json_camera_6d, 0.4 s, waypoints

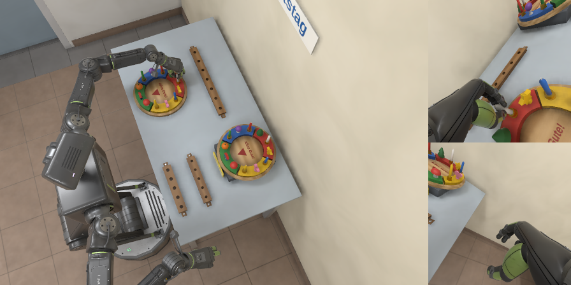R -36 455 1407, 4 35 94, 97 -23 4, 60, tips 15 9 125, 24 84 126, 6 84 125, -10 40 66, -21 39 60. L -198 -355 1853, 1 32 95, -100 0 1, 2, tips 14 -37 124, 24 -54 125, 6 -55 125, -10 -43 56, -22 -42 51. Base. Camera 1712, 1 -36 -93
{"right": {"position": [-0.036, 0.455, 1.407], "rotation": [-0.227, -0.910, 0.346, 0.973, -0.227, 0.040], "gripper": 0.060, "thumb": [0.015, 0.009, 0.125], "index": [0.024, 0.084, 0.126], "middle": [0.006, 0.084, 0.125], "ring": [-0.010, 0.040, 0.066], "little": [-0.021, 0.039, 0.060]}, "left": {"position": [-0.198, -0.355, 1.853], "rotation": [-0.003, 0.947, -0.321, -1.000, 0.000, 0.009], "gripper": 0.002, "thumb": [0.014, -0.037, 0.124], "index": [0.024, -0.054, 0.125], "middle": [0.006, -0.055, 0.125], "ring": [-0.010, -0.043, 0.056], "little": [-0.022, -0.042, 0.051]}, "base": [0.000, 0.000, 0.000]}

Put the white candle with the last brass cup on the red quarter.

{"right": {"position": [-0.036, 0.455, 1.407], "rotation": [-0.227, -0.910, 0.347, 0.973, -0.228, 0.040], "gripper": 0.060, "thumb": [0.015, 0.009, 0.125], "index": [0.024, 0.085, 0.126], "middle": [0.006, 0.085, 0.125], "ring": [-0.010, 0.040, 0.065], "little": [-0.021, 0.039, 0.060]}, "left": {"position": [-0.198, -0.354, 1.857], "rotation": [-0.002, 0.947, -0.321, -1.000, 0.000, 0.008], "gripper": 0.000, "thumb": [0.017, -0.048, 0.121], "index": [0.022, -0.046, 0.122], "middle": [0.006, -0.049, 0.123], "ring": [-0.011, -0.043, 0.056], "little": [-0.022, -0.042, 0.051]}, "base": [0.000, 0.000, 0.000]}
